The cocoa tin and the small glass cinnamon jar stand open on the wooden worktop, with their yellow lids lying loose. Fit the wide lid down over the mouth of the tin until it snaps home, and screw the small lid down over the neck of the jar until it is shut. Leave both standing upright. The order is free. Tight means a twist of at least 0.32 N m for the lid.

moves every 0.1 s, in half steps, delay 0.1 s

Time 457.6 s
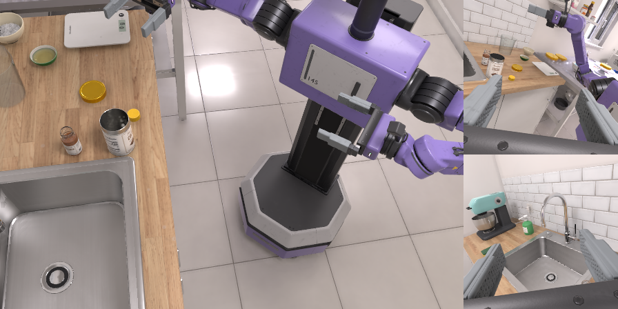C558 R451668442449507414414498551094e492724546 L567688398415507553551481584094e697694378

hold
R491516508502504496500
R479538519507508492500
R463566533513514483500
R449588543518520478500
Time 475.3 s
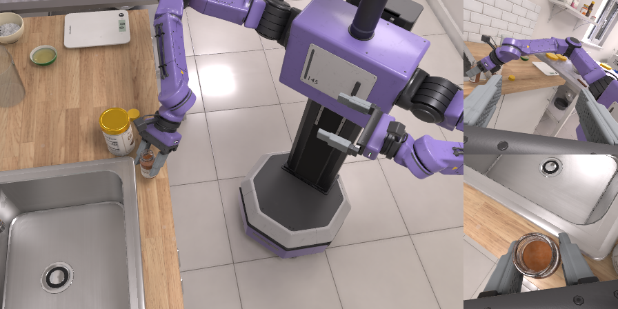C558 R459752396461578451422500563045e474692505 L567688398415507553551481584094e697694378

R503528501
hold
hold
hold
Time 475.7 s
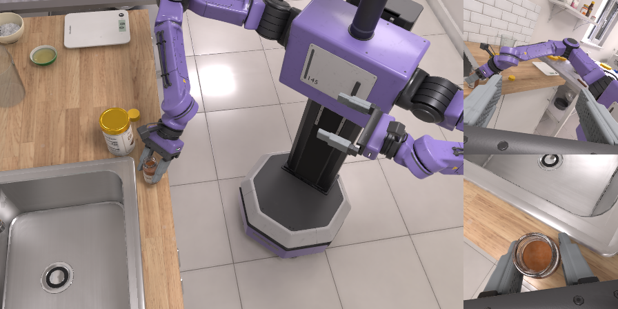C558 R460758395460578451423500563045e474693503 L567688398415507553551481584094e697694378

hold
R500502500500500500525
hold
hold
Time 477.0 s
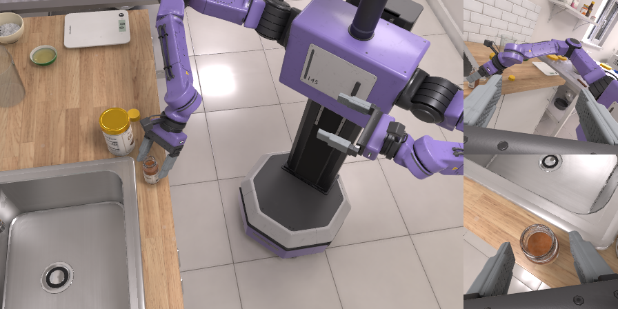C558 R463752399461578451422500563070e475692508 L567688398415507553551481584094e697694378

R527416531516466504500
R520422523519460505500
R513424518518458503500
R502428520518458503500
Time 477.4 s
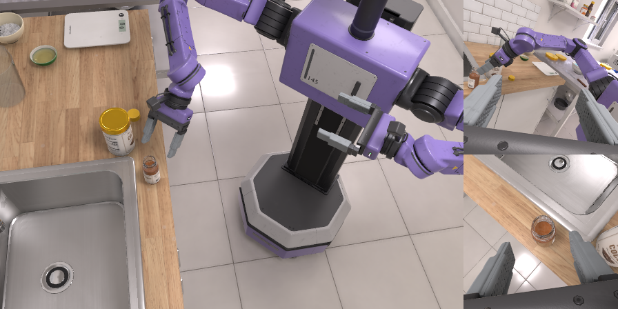C558 R468737405467581451412493548070e477690515 L567688398415507553551481584094e697694378

R493434525518458503500
R483450538518458503500
R474464547518458503500 L496502500
R469478555519458505500 L478516501499496498500e485488490
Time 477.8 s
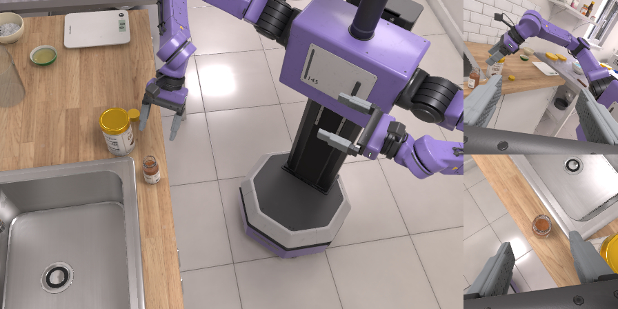C558 R467725409478585453403487523070e478688518 L567688398415507553551481584094e697694378

R467488558517458506500 L453532502496492498500e465472479
R467496558519456505500 L425550502495488496500e443456466
R466500557518456503500 L406564501494486497500e422456453
R466502557518458503500 L394572501493484495500e405470444
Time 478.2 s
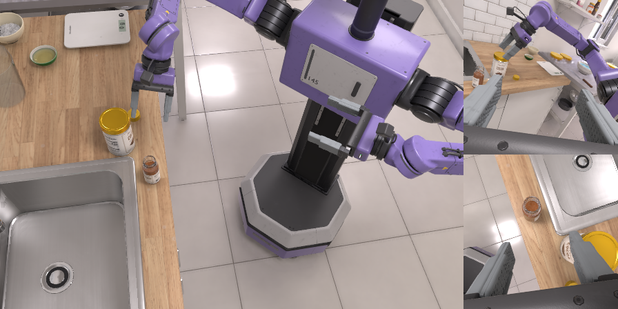C558 R462722419487589457402483496070e479691524 L561692398414509550548482586094e692689375

R465504559519458505500 L392576500491480496500
R467502558519458505500 L392576500490478494500
R467502558519458505500 L392576500490478494500
R465502559519458505500 L393576502492478493500
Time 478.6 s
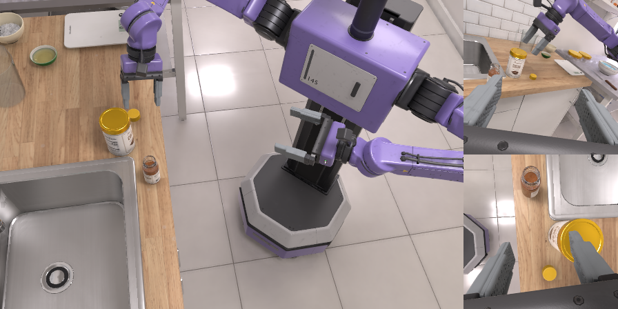C558 R456722429494593465407483468070e479693527 L542705398409513540538485591094e674686365

R464504562519458505494 L392576500492478493476
R464506562519458505500 L392576500490476494500
R464510562517458506500 L391574499491476496500
R465520559519458505500 L393574499491476496500
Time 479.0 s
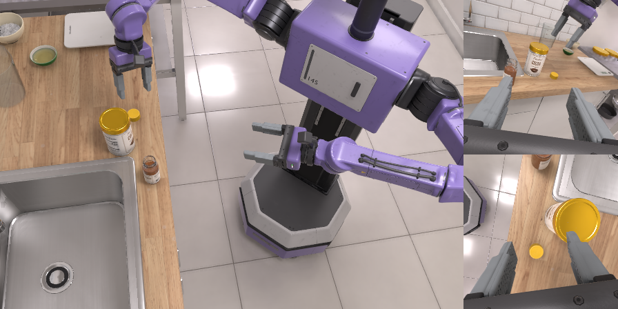C558 R450723440500597474419485444064e480694528 L523719399406519527526489596070e653695357

R467534554519458505500 L393574499491478496500
R476550542519458505500 L393574499490478494500
R485564530519458505500 L392574500492478493500e381542525
R492576518519458505500e498504497 L392574500491478496500e386540534
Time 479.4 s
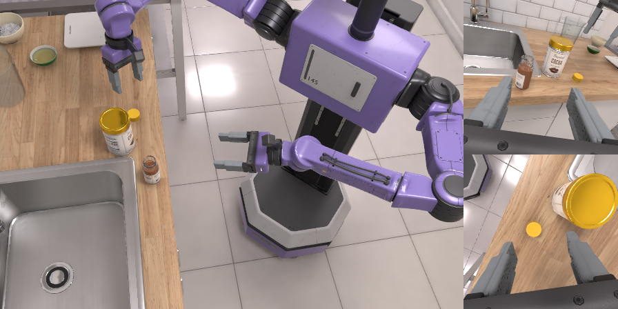C558 R444728449502599485436490424064e480696529 L504732399404523514513494599070e632706357

R495580512517460506500e495508491 L395572498491480496500e392540544
R498584508516464504500e494512494 L402566499494484497500
R499586505514468504500e494514494 L413558497494488497500
R499580503509480504500e496514498 L427548498496492498500
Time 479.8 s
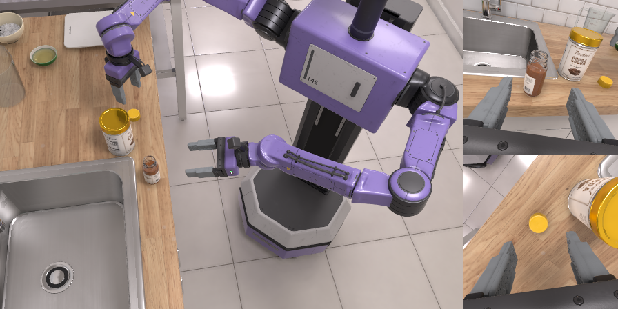C558 R443742452501600496457497410064e479697528 L485744399404527502502498600070e613713364

R501566502504490502500e498508497 L443538498
R503540501e501506502 L466522497
Re500502500
R502502499
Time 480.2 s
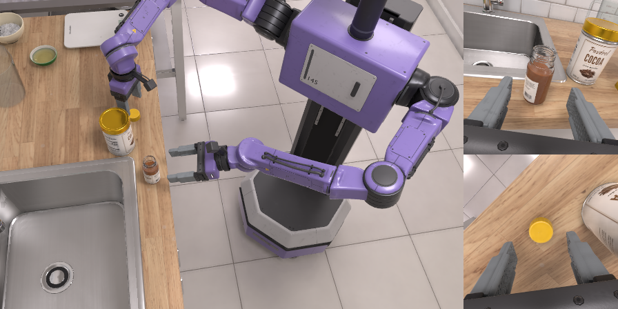C558 R443754452500600500466500406064e479699528 L474752399404528498498500600070e603718370

hold
R500500500
R500504500 L497502499
R500520500 L478514499500498500500
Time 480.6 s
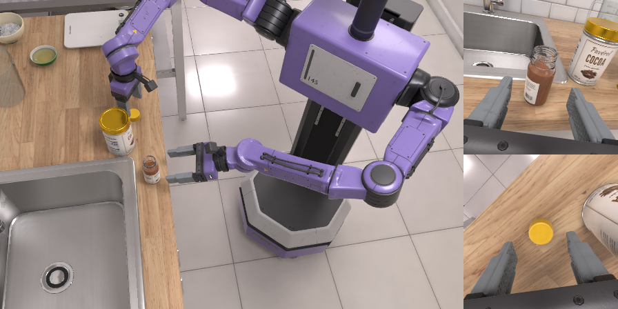C558 R443755452500600500466500406064e479699528 L473752399404528498498500600070e603718370

R500538500 L460526498
R498552501 L442532496
R498556501 L435530496
R498550501 L442524499
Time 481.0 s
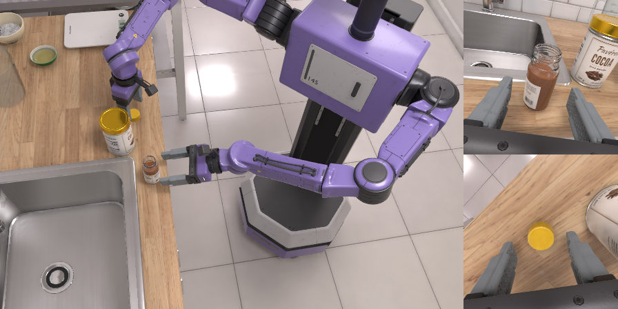C558 R443760452500600500466500406064e479700528 L468755398404528497497500600070e598721375

R500538500 L455518498
R502522499 L474510499
hold
hold
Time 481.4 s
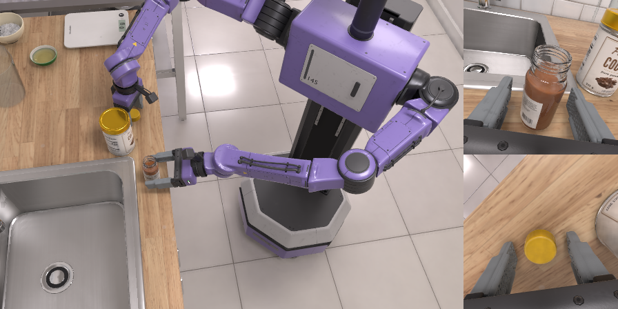C558 R442768452500600500466500406064e478701527 L459759398404528498497500600070e592723382

hold
R500498500500500500460 L500498500498500501460
R500498500500500500460 L500498500500500500460
R500498500500500500460 L500500500500500500460
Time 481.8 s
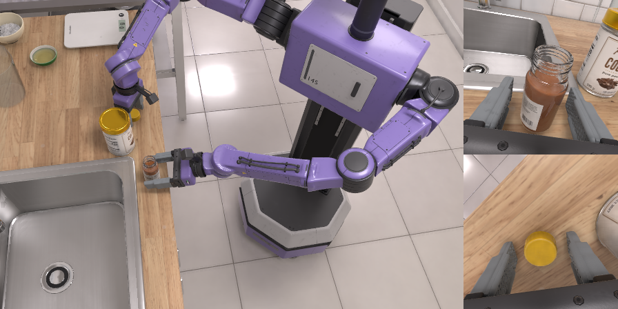C558 R443768452500600500466500406059e478701527 L458759398404528497497500600053e591724383

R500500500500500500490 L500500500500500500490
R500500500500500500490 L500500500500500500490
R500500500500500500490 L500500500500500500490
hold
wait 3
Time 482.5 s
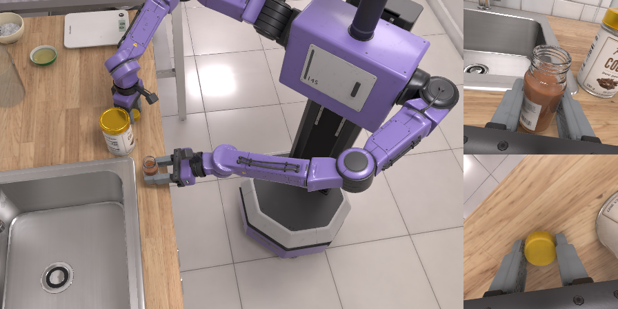C558 R442768452500600500466500406038e478701527 L458759398404528497497500600042e591724383

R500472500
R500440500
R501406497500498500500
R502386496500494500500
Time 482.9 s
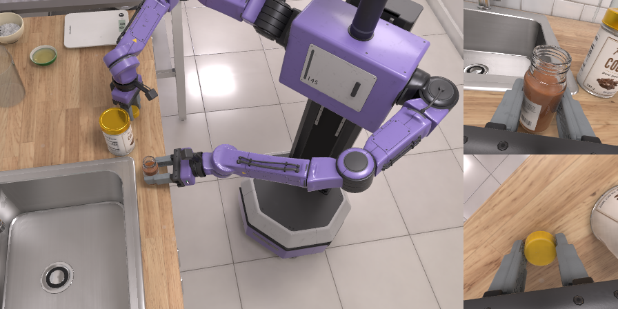C558 R442764452500600500466500406038e479701528 L458759398404528497497500600042e591724383

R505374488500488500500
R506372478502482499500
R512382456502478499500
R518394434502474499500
